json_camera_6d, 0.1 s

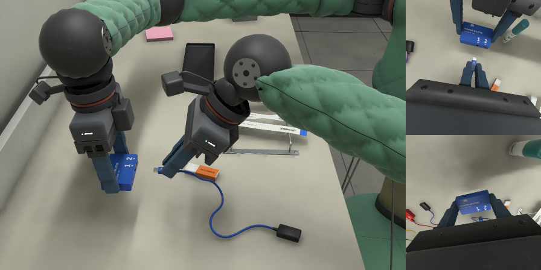R -132 51 704, 14 80 58, 5 -59 81, 69. L -49 47 704, -58 64 50, 5 -59 81, 10. Camera 560, 0 -81 -59
{"right": {"position": [-0.132, 0.051, 0.704], "rotation": [-0.989, 0.082, 0.124, 0.052, -0.590, 0.806], "gripper": 0.069}, "left": {"position": [-0.049, 0.047, 0.704], "rotation": [-0.815, -0.490, -0.310, 0.046, -0.587, 0.808], "gripper": 0.010}}

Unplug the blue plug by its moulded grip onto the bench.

{"right": {"position": [-0.140, 0.069, 0.721], "rotation": [-0.989, 0.066, 0.134, 0.069, -0.589, 0.805], "gripper": 0.059}, "left": {"position": [-0.052, 0.068, 0.720], "rotation": [-0.809, -0.508, -0.296, 0.072, -0.586, 0.807], "gripper": 0.000}}
